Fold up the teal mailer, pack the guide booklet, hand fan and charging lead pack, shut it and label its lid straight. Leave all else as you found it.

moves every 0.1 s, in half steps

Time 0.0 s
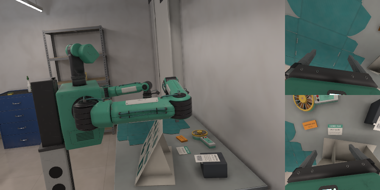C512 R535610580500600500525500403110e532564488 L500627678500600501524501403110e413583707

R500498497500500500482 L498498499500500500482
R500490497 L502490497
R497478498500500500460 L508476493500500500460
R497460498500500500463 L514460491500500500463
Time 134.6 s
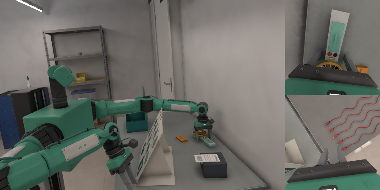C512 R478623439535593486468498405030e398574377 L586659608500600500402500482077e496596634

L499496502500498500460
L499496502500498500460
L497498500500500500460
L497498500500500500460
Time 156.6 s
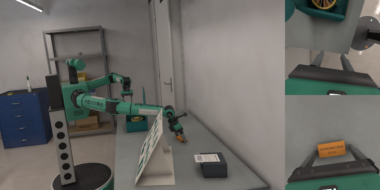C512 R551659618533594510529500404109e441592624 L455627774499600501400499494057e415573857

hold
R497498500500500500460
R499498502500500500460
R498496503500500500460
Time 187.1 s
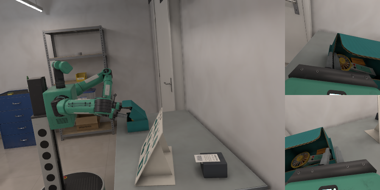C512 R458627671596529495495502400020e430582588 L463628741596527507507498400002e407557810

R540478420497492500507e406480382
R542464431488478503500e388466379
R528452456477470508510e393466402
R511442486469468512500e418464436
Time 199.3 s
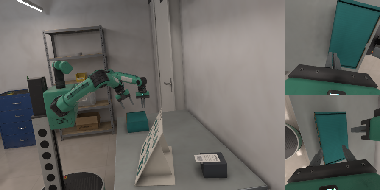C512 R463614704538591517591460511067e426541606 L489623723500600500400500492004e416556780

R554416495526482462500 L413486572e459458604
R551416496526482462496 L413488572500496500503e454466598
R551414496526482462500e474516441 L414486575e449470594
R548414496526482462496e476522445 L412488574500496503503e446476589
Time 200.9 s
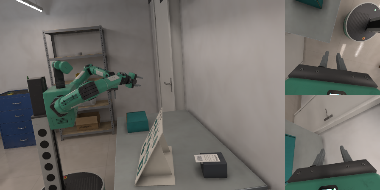C512 R491567701568527569537407499052e415554578 L419613782501600500402501483026e355546849

L472496521e472512517
L490498507502500501503
hold
R498498499
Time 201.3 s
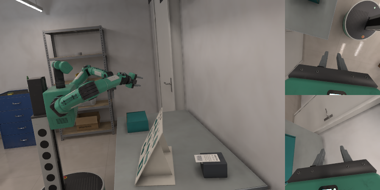C512 R491567701568527569537407499052e415554578 L416613785500600500402500483029e351547851

hold
hold
B500499500
B500495500
B501490499
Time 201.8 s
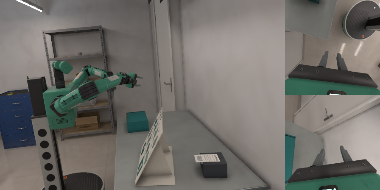C512 R491567701568527569537407500052e415554578 L416613785500600500402500483029e352547850

B501484499
B501479499
B502473499
B502468498
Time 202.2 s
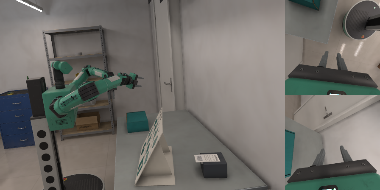C512 R493567692568527568537407499052e417554569 L418613776500600500401500483029e354547842

L500498497 B502463497
B503458497
B503454497
B503449497
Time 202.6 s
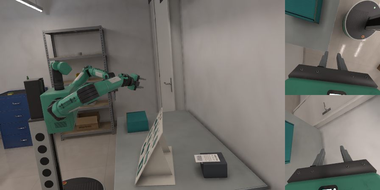C512 R497567673568527568537407499052e420554551 L423613758500600500401500484029e359547825

B503445497
B504442497
B504438496
B504435496
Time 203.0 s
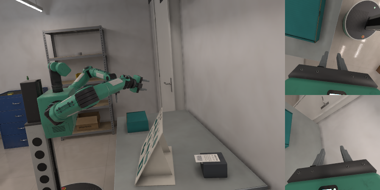C512 R502567648569527567537407499052e424554526 L429613733500600500401500485029e367547800

B504432496
B505429496
B505428496
B505426495
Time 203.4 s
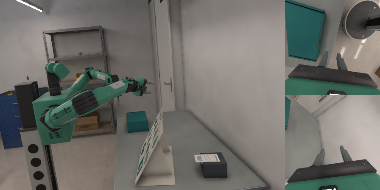C512 R509567616570527566537407498052e429554496 L437613703500600500401500486029e375547771

B505425495
B505424496
B504424496
B504423495
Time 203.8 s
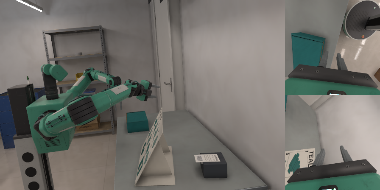C512 R516567583571527565537407498052e434554464 L444613670500600500401500487029e383547739

B505424495
B505424495
B504426496
B504428496
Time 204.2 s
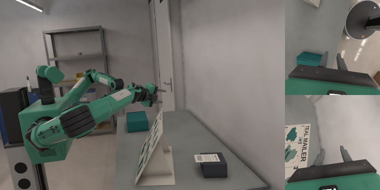C512 R522567548572527564537407497052e438554431 L452613637500600500401500489029e391547707

B505430496
B505432496
B504435496
B504438496
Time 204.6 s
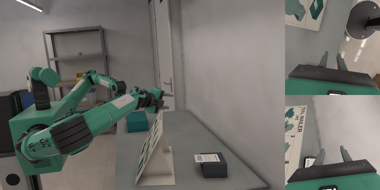C512 R527567518572527564537407497052e442554401 L458613607500600500401500490029e398547678

B504441496
B503445497
B503449497
B503453497
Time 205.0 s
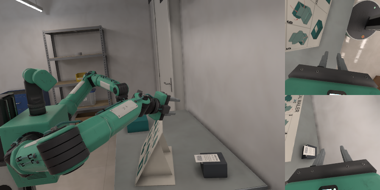C512 R530567493573527563537407496052e445554377 L462613583500600500400500491029e404547654

B503458498
B502463498
B502467498
B502473498
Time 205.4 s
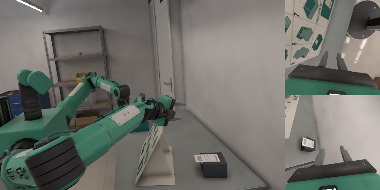C512 R533567475573527562537407496052e446554360 L465613566500600500400500491029e407547637

B501478499
B501484499
B501489499
hold
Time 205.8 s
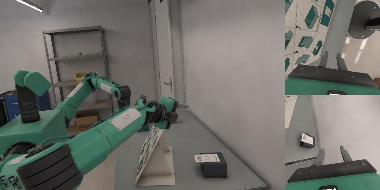C512 R534567467574527562537407496052e447554353 L467613558500600500400500492029e409547630

hold
hold
hold
hold
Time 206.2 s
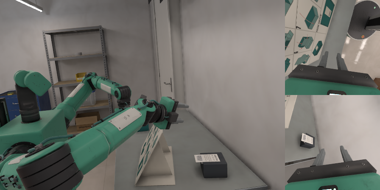C512 R534567468574527562537407496052e447554352 L467613558500600500400500492029e409547630

hold
hold
hold
R502512507
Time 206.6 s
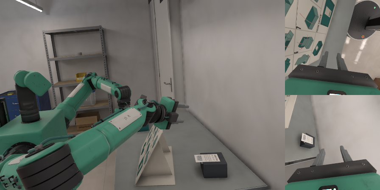C512 R534567467574527562537407496052e447554352 L467613558500600500400500492029e409547630

R508530516
R514550525
R519564532
R522570534
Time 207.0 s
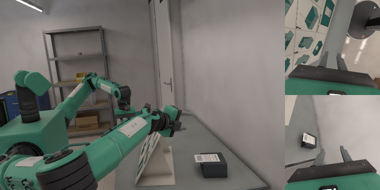C512 R537577472574527562537407496052e453560356 L467613558500600500400500492029e409547630

R521572536
R519570534
R519570534
R520570533e534546531
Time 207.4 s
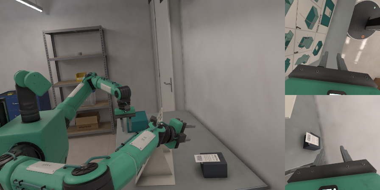C512 R542592480574527562537407496052e462572362 L467613558500600500400500492029e409547630

R520570533e533552532
R520570533e532558534
R520570533
R521570536
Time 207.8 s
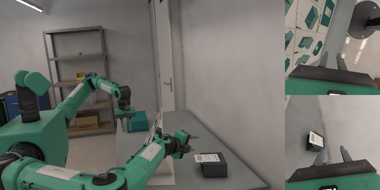C512 R547610488574527562537407496052e468583368 L467613558500600500400500492029e409547630

R520568533
R515556526
R511538518
R504518508
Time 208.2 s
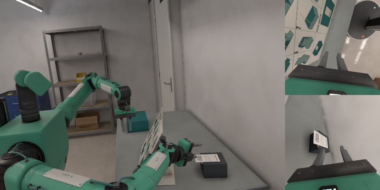C512 R551621494574527562537407496052e472593375 L467613558500600500400500492029e409547630

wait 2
R498498499
hold
R496504502
R491514508500498500500
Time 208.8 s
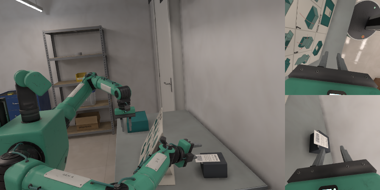C512 R551621494574527562537407496052e472594375 L467613558500600500400500492029e409547630

R485528514
R480542520
R479550524
R480552527e505546524
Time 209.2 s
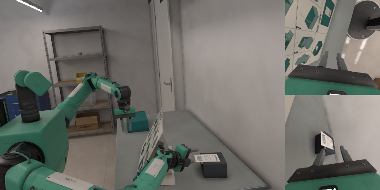C512 R547630498573527563537407497052e473602378 L467613558500600500400500492029e409547630

R492544531e509536532
R509532534
R522520537
R530508533
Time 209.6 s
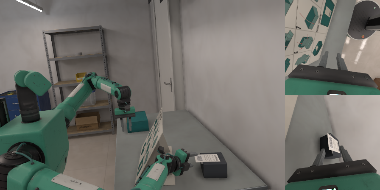C512 R549637505573527563537407497052e475608385 L467613558500600500400500492029e409547630

R530504527
R523504520
R513502512
R506500505
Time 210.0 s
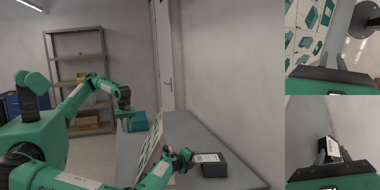C512 R554639510573527563537407497052e477609391 L467613558500600500400500492029e409547630

hold
hold
R497498498500500500460
R497498498500500500460
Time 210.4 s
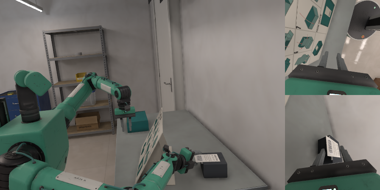C512 R554639510573527563537407497051e477609392 L467613558500600500400500492029e409547630

R498498499500500500460
R498498499500500500471
hold
hold
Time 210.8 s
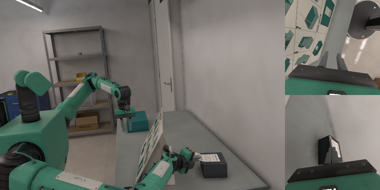C512 R554639511573527563537407497000e477609392 L467613558500600500400500492029e409547630

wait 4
R499498494
hold
hold
hold
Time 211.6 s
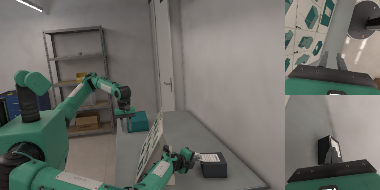C512 R554639510573527563537407497000e477609392 L467613558500600500400500492029e409547630

R498480493
R496464492
R493454490
R492454487
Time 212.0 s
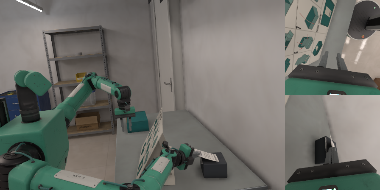C512 R554632509573527563537407497000e478604390 L467613558500600500400500492029e409547630

R491448478
R488446469
R487442460e491452466
R486440455e487444460
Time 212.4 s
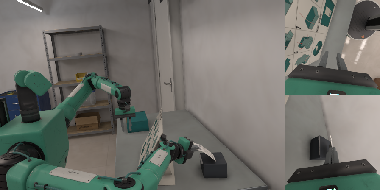C512 R552621502573527563537407497000e476596384 L467613558500600500400500492029e409547630

R485434446
R484432441
R486422442
R486418449
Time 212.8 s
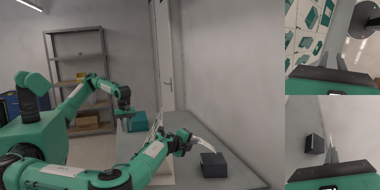C512 R549606491573527563537407497000e471583373 L467613558500600500400500492029e409548630

R485412456
R486406462
R485402466e468418479
R486400469e466416485
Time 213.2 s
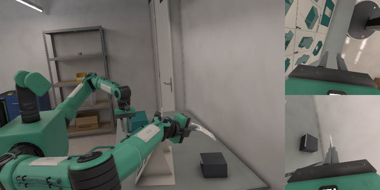C512 R546586483573527563537407496000e464567366 L467613558500600500400500492029e409547630

R486400469e462418487
R487404470
R489420474
R492442481
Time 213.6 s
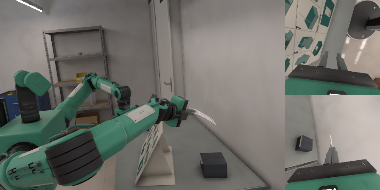C512 R544568477573527563537407497000e456552363 L467613558500600500400500492029e409547630

R496470489
R498488496
hold
hold
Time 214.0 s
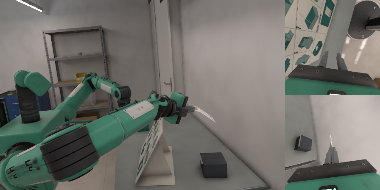C512 R544566476573527563537407497000e454549363 L467613558500600500400500492029e409547630

hold
hold
hold
R497500500
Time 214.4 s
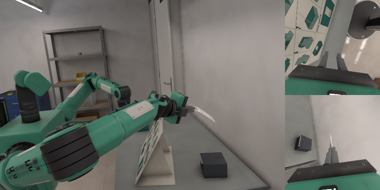C512 R544566476573527563537407497000e454549363 L467613558500600500400500492029e409547630

hold
hold
hold
B500502500
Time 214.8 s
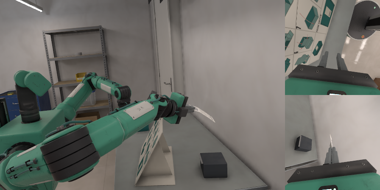C512 R544566476573527563537407497000e454549363 L467613558500600500400500492029e409547630

B499506500
B498513501
B497522502
B497529502
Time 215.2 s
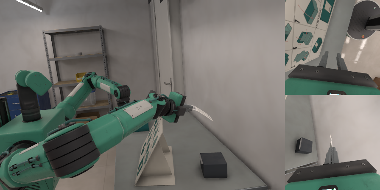C512 R543566483573527563537407496000e453549368 L465612565500600501400500491029e407547635

B496536502
B495542503
B493548504
B493553504
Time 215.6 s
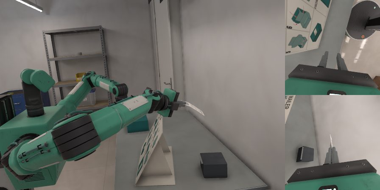C512 R539566503572527564537407497000e451549386 L460613584500600500400500490029e402547652

B492559505
B492563505
B491567505
B491570505
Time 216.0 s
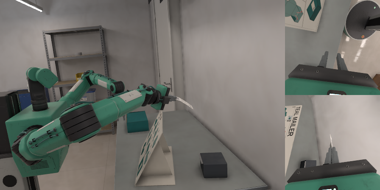C512 R533566533571527565537407498000e446549413 L453613612500600500401500489029e394547679

B491572506
B491573506
B490573505
B490574505
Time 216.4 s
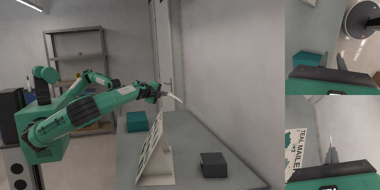C512 R526566562570527566538407498000e441549445 L445613640500600500401500488029e385547709

B490573506
B491571506
B491568505
B492564504
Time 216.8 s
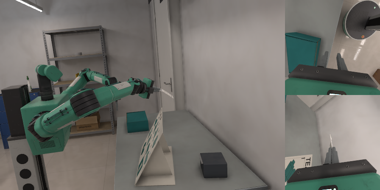C512 R517566598569527567537407499000e435549476 L435613675500600500401500486029e374547739

B492560504
B493555504
B494551504
B495545504
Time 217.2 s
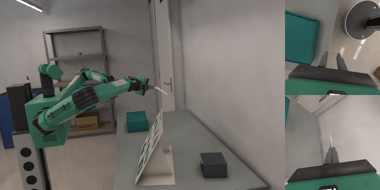C512 R511566623569527568537407499000e430549500 L428613698500600500401500485029e366547763

B495538503
B495531502
B497525502
B498517502
